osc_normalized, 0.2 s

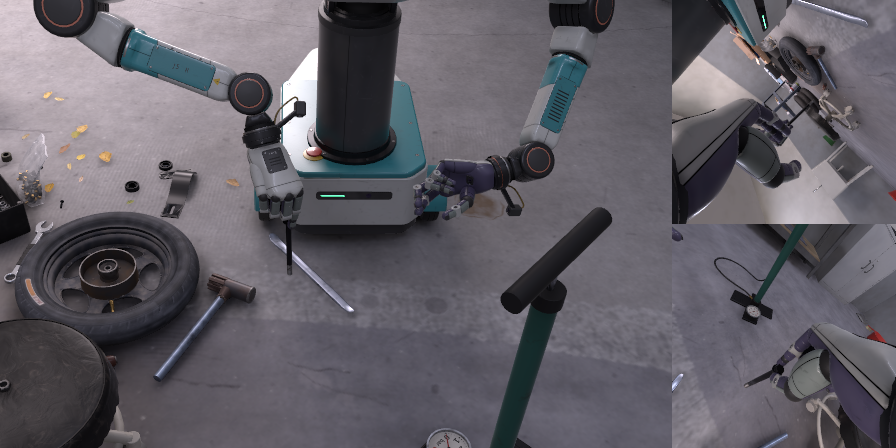R 395 -144 326, 0 0 -100, 91 41 0, 0, tips 18 36 122, 19 62 122, 7 33 70, -8 29 64, -17 31 57. L 354 121 310, 82 -57 -2, 57 81 14, 40, tips 15 -20 122, 24 -75 123, 6 -75 123, -8 -31 78, -18 -32 70. Camera 1444 -141 1216, -76 6 -65, 5 100 4

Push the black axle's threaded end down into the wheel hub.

[-0.090, -0.183, -0.007, -0.009, -0.022, -0.233, 1.00, 0.000, 0.000, 0.000, 0.000, 0.000, 0.000, 0.000, 0.000, 0.000, 0.000, 0.000, 0.000, 0.000, 0.000, 0.000, -0.021, 0.092, 0.043, 0.000, 0.000, 0.000, 0.13, 0.000, 0.000, 0.000, 0.000, 0.000, 0.000, 0.000, 0.000, 0.000, 0.000, 0.000, 0.000, 0.000, 0.000, 0.000]
